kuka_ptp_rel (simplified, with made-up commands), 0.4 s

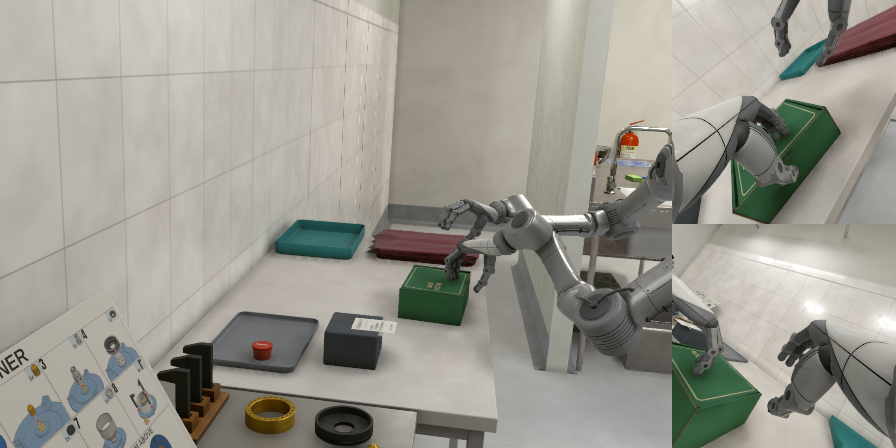R joints -1 57 -14 119 23 -8 35, 615 -342 165, 66 37 -65, 60 25 76, 58, tips 11 6 133, 25 80 135, 7 80 135, -11 81 131. L joints 47 9 -63 101 8 -71 51, 590 -183 82, 22 -15 -96, -78 56 -26, 51, tips 13 -17 134, 25 -84 135, 7 -86 135, -11 -85 131. Torso joints 757. Base. Camera 848 1550 626, 5 -97 -23, -100 -6 4

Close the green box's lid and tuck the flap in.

R: PTP_REL {A1 -0.12, A2 0.33, A3 0.14, A4 -0.02, A5 0.19, A6 0.22, A7 0.11}
R: GRIP(58.8)
L: PTP_REL {A1 0.43, A2 -0.05, A3 0.36, A4 0.34, A5 0.45, A6 -0.62, A7 -0.15}
L: GRIP(50.8)
L: SET_middle({middle_x 0.1, middle_y 1.0, middle_z -1.1})
